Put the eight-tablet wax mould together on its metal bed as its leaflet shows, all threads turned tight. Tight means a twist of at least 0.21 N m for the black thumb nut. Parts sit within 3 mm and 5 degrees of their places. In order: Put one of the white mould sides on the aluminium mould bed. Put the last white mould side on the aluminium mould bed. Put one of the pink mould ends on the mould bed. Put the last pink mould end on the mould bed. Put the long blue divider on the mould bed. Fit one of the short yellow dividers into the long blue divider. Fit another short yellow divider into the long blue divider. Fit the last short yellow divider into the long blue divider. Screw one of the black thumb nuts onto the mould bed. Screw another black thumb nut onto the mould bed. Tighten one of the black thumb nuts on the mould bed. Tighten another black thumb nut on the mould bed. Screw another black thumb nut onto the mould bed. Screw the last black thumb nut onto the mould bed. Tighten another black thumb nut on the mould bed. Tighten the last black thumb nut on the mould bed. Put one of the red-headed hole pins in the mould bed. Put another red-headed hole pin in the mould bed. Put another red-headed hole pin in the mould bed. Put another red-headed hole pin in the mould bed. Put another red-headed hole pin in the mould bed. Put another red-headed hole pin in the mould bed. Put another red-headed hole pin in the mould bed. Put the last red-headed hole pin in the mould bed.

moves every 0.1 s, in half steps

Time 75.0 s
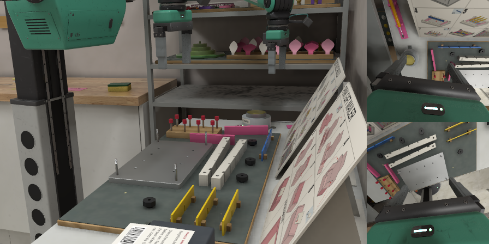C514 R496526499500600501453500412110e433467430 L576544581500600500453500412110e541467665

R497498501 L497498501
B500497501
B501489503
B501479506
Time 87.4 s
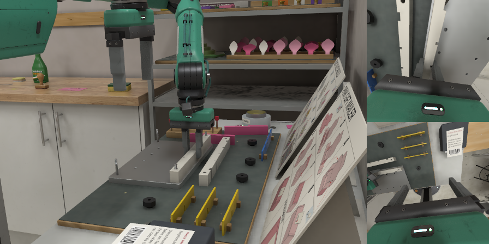C514 R479526433500600500469500405110e430467354 L505590510500600501405500531022e501482587

hold
hold
hold
L498492499
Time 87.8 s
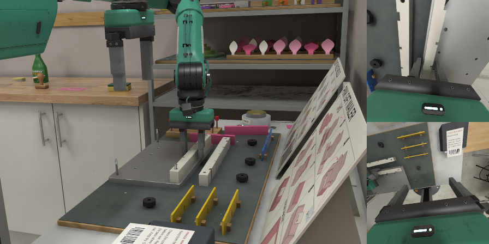C514 R479526433500600500469500405110e430467354 L504590510500600501405499531035e501482587

L500482500
L504464502e503474504
L512444504
L534446505501498498500
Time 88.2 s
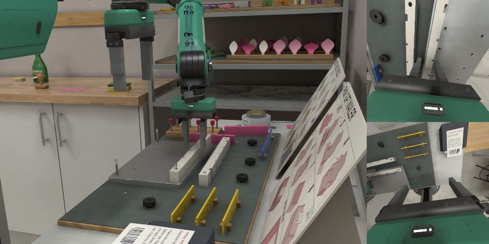C514 R479526433500600500469500405110e430467354 L507581511500600500405500531035e501477588

L562466507500496500500
L569496508500496500500
L553524506500496500500
L528534504
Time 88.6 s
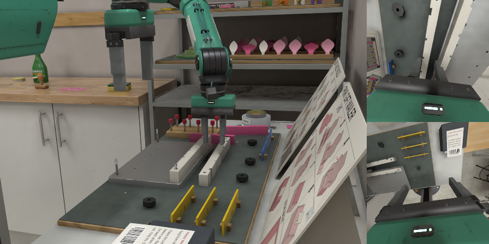C514 R479526433500600500469500405110e430467354 L520583512499600501404499528035e501477588

L510526503
L500514500
hold
L497500501
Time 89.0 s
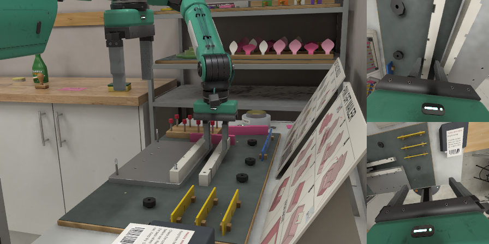C514 R479526433500600500469500405110e430467354 L521586512500600501404500528035e501479587

hold
hold
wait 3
L498508499e504502488
L497518501
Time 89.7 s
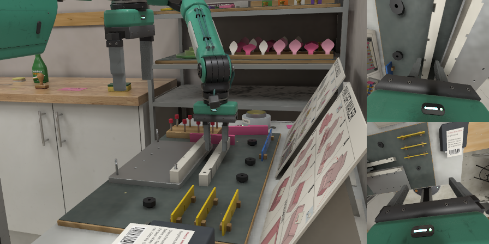C514 R479526433500600500469500405110e430467354 L520587512500600501404500528035e502479587

L497526501
L499532502
L499526502
L497516501
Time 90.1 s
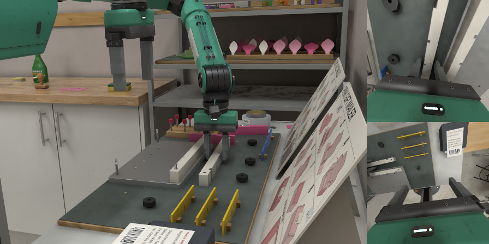C514 R479526433500600500469500405110e430467354 L521593513500600501404500528035e502483585

hold
hold
L498498499500500500465
hold
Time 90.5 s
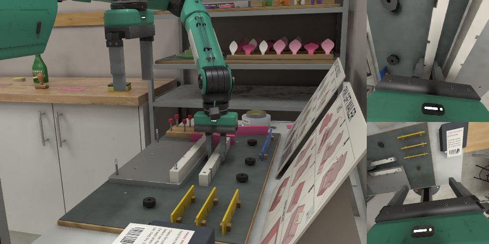C514 R479526433500600500469500405110e430467354 L521594512500600501404499528021e502483585

hold
hold
L497496501
L497486501
L497468501
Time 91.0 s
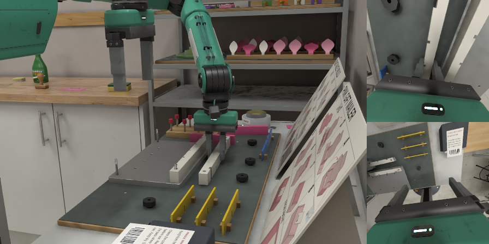C514 R479526433500600500469500405110e430467354 L520592512500600501404499528022e502483585

L496440500
L487420502e498456520
L457424508e495454527
L424444514e490468531
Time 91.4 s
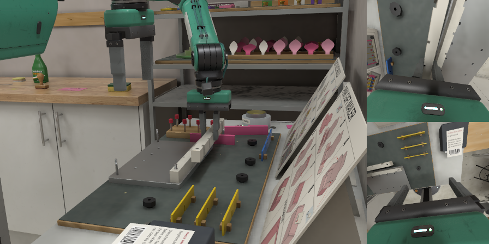C514 R479526433500600501469500405110e430467354 L514577514500600501404500528022e501474590

L405468519500502500500e486488534
L396486521e488496526
L391494521500502500500
L392494519
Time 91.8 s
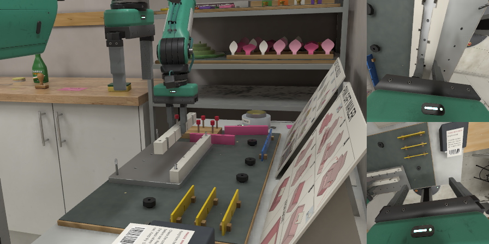C514 R479526433500600500469500405110e430467354 L492574518501600500404500529022e498472597

L393494522502502501500
L396494521
L409500517499502502500
L427508513e497520501
